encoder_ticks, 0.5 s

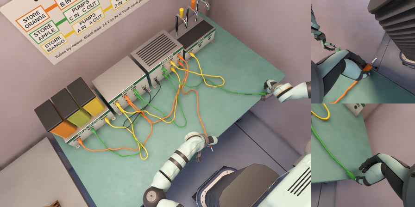R joints 58 109 -76 132 64 -77 125, 384 -461 54, -6 -8 -100, 74 -67 1, 20, tips 13 23 104, 18 56 106, 4 56 105. L joints 76 37 -75 104 108 -59 -26, 386 -42 13, 9 -5 -100, 41 91 -1, 10, tips 13 -29 104, 18 -51 105, 4 -51 105. Torso joints 209. Base. Camera 321 231 1104, 36 -18 -92, -64 -76 -10
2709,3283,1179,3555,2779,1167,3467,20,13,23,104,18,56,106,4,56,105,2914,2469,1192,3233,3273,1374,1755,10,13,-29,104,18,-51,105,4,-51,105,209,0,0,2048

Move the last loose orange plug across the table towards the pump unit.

2709,3283,1179,3554,2779,1167,3467,20,13,23,104,18,56,105,4,56,105,2937,2464,1229,3156,3451,1251,1581,0,14,-47,97,17,-40,101,3,-46,102,209,0,0,2048
